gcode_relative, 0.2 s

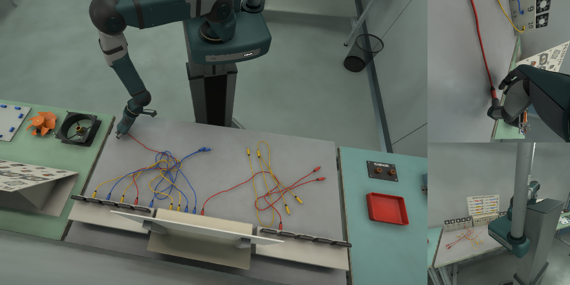R 184 -489 13, -36 -45 -82, 81 -58 -3, 15, tips 17 26 107, 17 68 108, 7 43 74. Base. Camera 790 -132 943, -44 6 -90, 17 98 -1

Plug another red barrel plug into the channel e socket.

G91 G1 X0.5 Y-1.9 Z-9.6 A-0.3 B0.3 C0.6 S14.7
